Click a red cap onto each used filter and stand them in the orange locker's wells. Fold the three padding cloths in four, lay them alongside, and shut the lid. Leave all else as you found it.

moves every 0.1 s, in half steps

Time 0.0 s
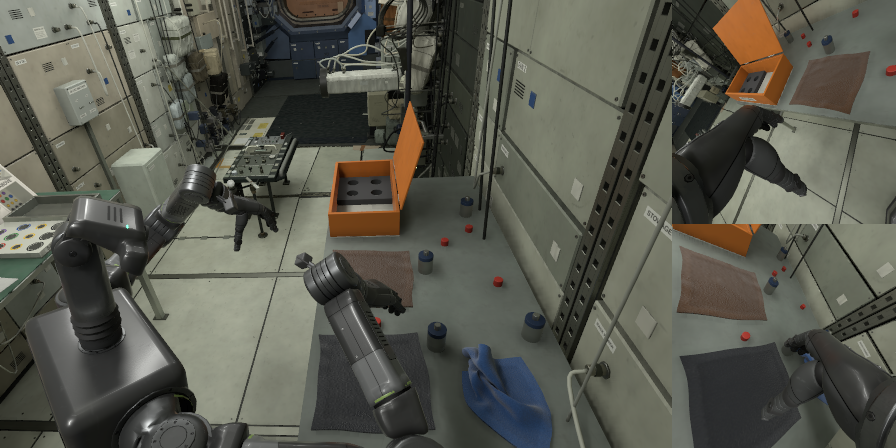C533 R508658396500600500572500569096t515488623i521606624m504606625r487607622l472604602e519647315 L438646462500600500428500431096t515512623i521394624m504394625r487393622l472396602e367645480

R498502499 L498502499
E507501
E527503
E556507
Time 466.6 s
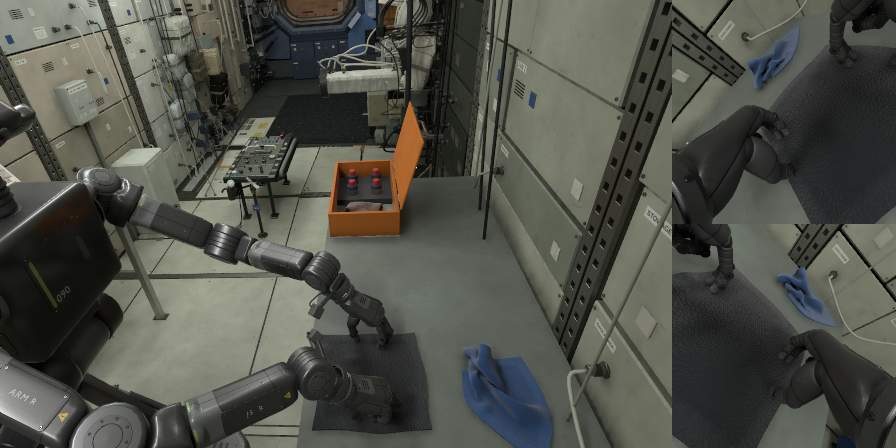C533 R507695367503600501598497520041t514517624i524573625m507573625r490540566l478539560e414637323 L508695414503600499404503529041t514483625i524427626m506427625r491460567l479460559e417651462

Rt501504500i500495500m500495500 Lt501495500i500506500m500505500
Rt501505500i500495500m500495500 Lt501495500i500506500m500505500
Ri500495500m500495500 Lt501495500i500506500m500505500
Rt501505500i499495500m500494500 Lt501494500i500507500m500505500
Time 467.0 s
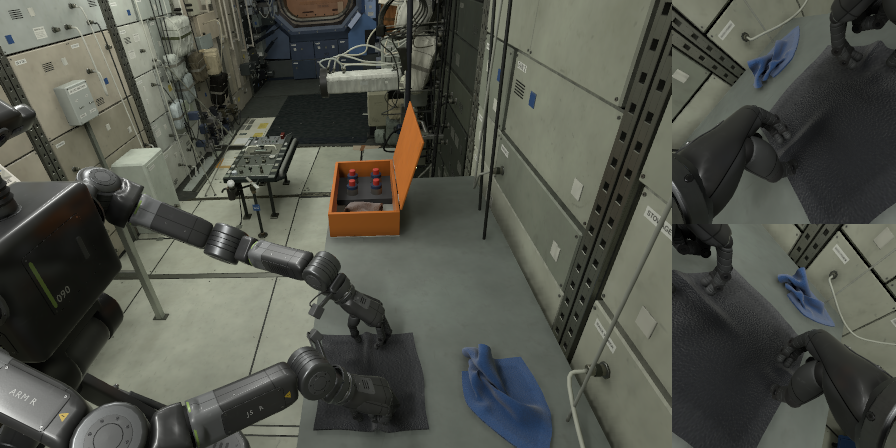C533 R507695367503600501598497520033t515520624i524567626m507567626r490540566l479539560e414637323 L508695413503600499404503529032t514480625i524433626m506433625r491460567l479460559e417651462

Rt500505500i499494500m500494500 Lt501494500i500507500m500505500
Ri500494500m500494500 Lt500494500i500508499m500505500
R498510498t500505501i500494500m499494500 Lt500494500i500508499m500505500
Rt501505500i500493499m499494499 Lt500494500i499508499m500505500
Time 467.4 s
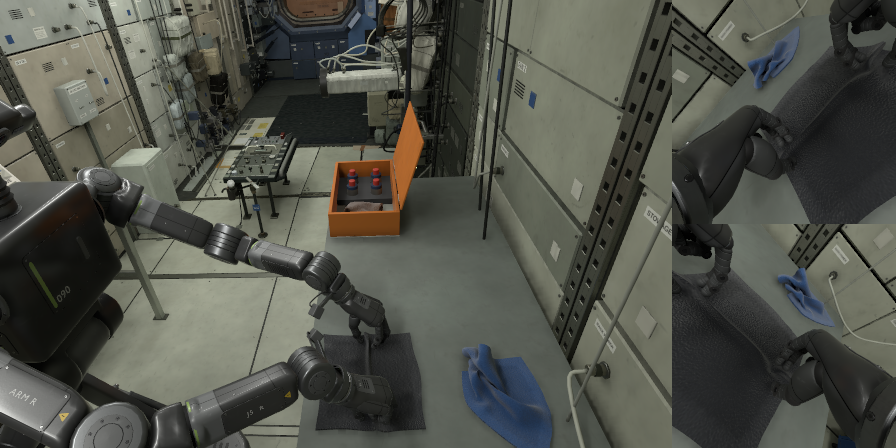C533 R507695367504600501598496520023t514523624i524561626m507560626r490540566l479539560e414637323 L508695413503600499404504529020t514474625i525441626m507439625r491460567l479460559e417651462

Rt501506500i500493500m500494500 Lt501493500i499507500m500505500
Rt501508500i500494500m500494500 Lt501493500i499507500m500505500
R500508498i499494500m500495500 L498510504t501493500i500507499m500506500
Rt500507499i499492499m500493499 Lt500493500i500508498m500506500
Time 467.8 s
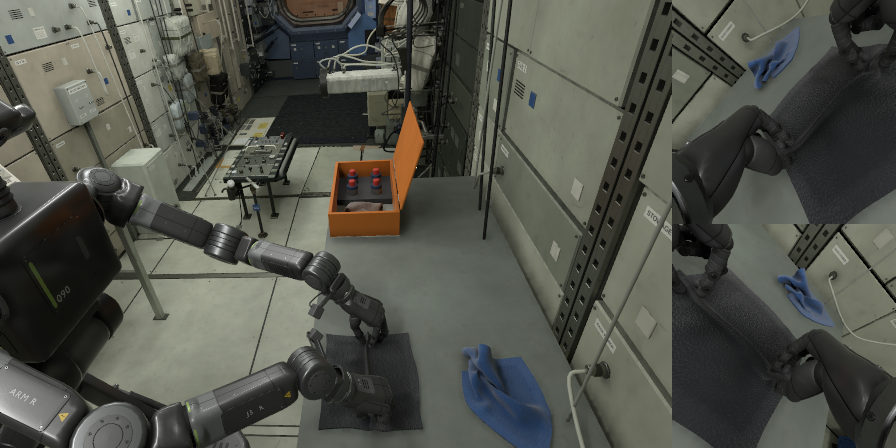C533 R507694367504600501598496520012t515528625i524555626m506555626r490540566l479539560e414637323 L509695413504600499404504529008t515468625i524447626m507444626r491460567l479460559e417651462

R498510498t500504499i499492498m500493499 Lt500492499m500507499
Ri499492498m500493499 Lt500496499m499507499
Rt501509498i499495498m499496497 Lt500494499i498504499m499503499
Rt502514497i498495498m499495496r500500497l500500498 Lt500489497i497506498m499505497r500500499
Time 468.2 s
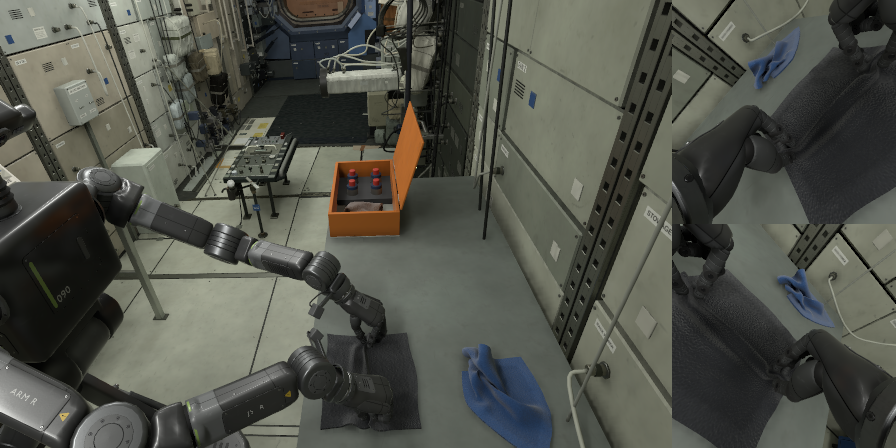C533 R508694367504600501598496520008t514528625i525550626m507551627r490540566l479539560e414637323 L509694413504600499404504529004t515467626i525450626m507447627r491460567l479460559e417651463

Rt502517496i498494498m499494496l501500497 Lt501485496i497507497m499507496r500500497l500500498
Rr500500497 Lt501483495i497509497
Rr500500497l501501497 L498510504r500500497l501500497
Ri498494498r500500497 Lr500500497
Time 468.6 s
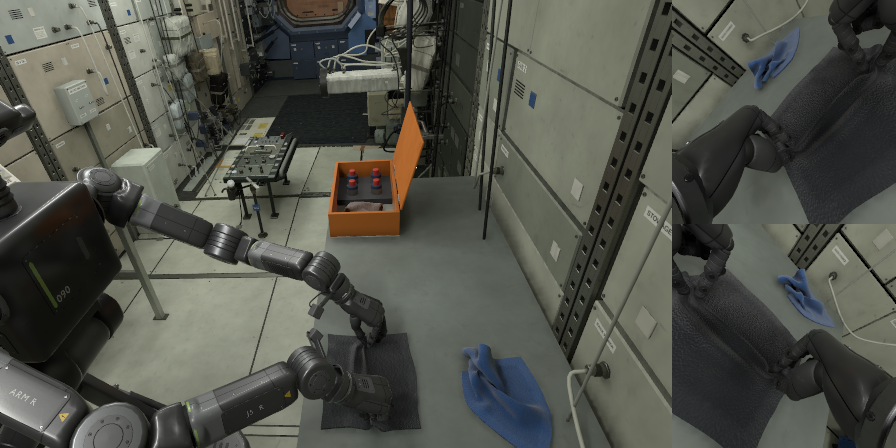C533 R507695367504600501598496520004t513531625i524549625m507552626r490540562l479539556e414637323 L508695413504600499404504529002t515466625i525450626m506447626r491460564l479460557e417651463

Rt503519494i497491496m498490495r500500497l500500498 Lt502479493i496511496m499510495l501499498
Rt504526491i496489495m498487493r500501497l500500498 Lt503473489i495513494m499513493r499500497l500500498
R498508496l500500498 Li494514494r499500497l500500498
Ri496489495r500501497l500501498 L498508504l500500498
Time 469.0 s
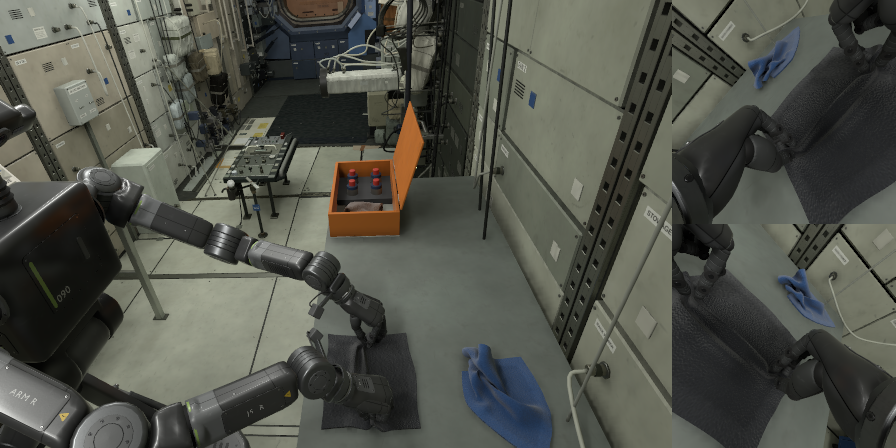C533 R507695367504600501598496520003t512532624i524549625m505551626r490541559l479540553e414637323 L509695413504600499404504529001t516465625i525450626m508447626r490460560l479460554e417651463

Rl500501498 Lr500499497l500499498
Rr500501498 Ll500499498
Rl500501499
Rr499501499 Lr500499499l500499499
Rr499501499
Lr500499499
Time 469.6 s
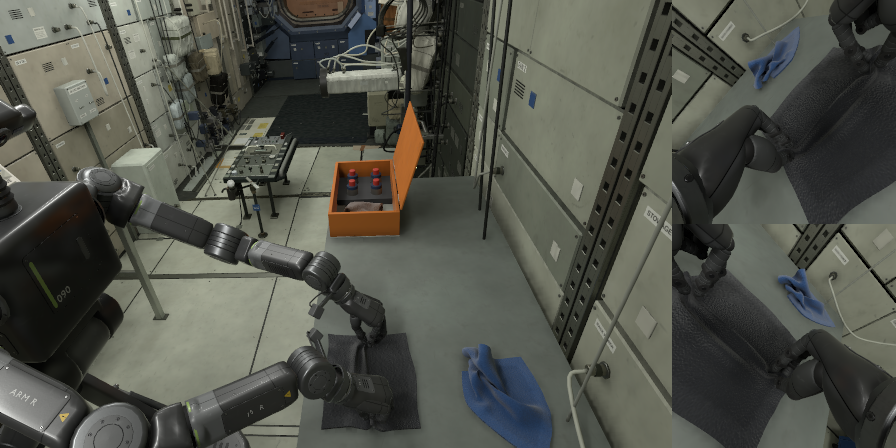C533 R507695367504600501598496520003t513532625i525548625m505551626r490543556l478542551e414637323 L509695413504600499404504529001t514465625i522450626m508448626r490458556l478458551e417651463

Lr500499499
Rr500501500
Lr500499499
hold
R498500494 L496500504
R498490494 L496490504
R498474496 L498474504
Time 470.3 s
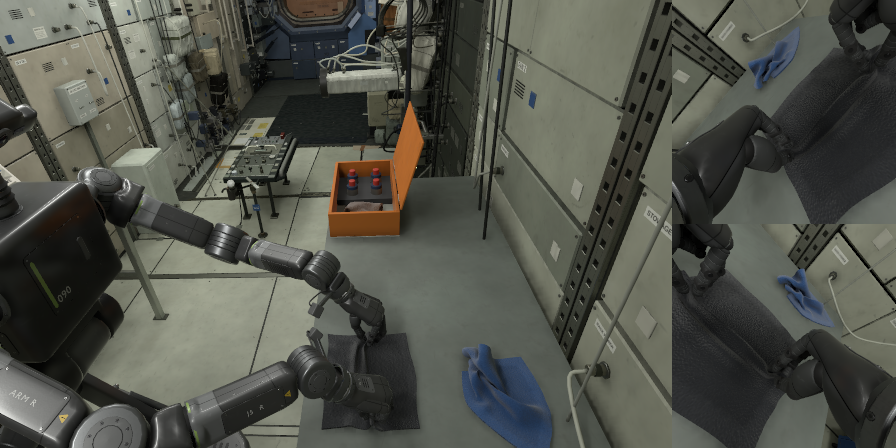C533 R507693367503600501598496520002t513532625i525548625m505551626r490543556l478542551e414637323 L508693413503600499404503529001t514465625i522450626m508448626r490457556l478458551e417651463

R498458496498502500500 L498458504502498500500
R494446496t505525491 L496446504
R492442497498500502500 L492442505
R490438497498500502500 L490442505500500502500
